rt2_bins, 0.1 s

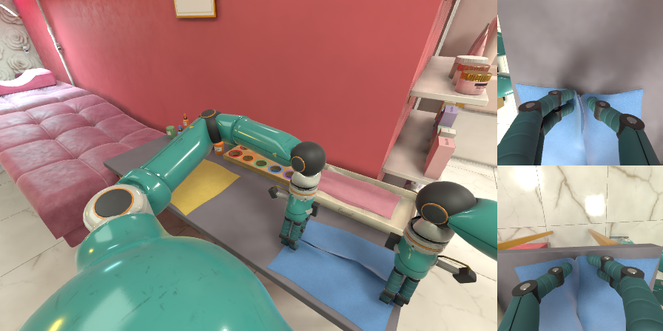R 405 -232 18, 2 0 -100, -100 0 -2, 29, tips 0 -20 145, 12 18 146, -12 33 147. L 391 -7 18, -5 -1 -100, 100 0 -5, 17, tips 0 18 146, 12 -16 147, -12 -16 147. Base. Camera 15 -157 503, 65 52 -55, 61 -79 -2

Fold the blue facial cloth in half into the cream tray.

0 129 128 128 128 128 128 210 128 129 128 128 127 128 128 128 128 127 128 128 128 128 128 242 128 127 128 128 129 128 128 129 128 128 128 128
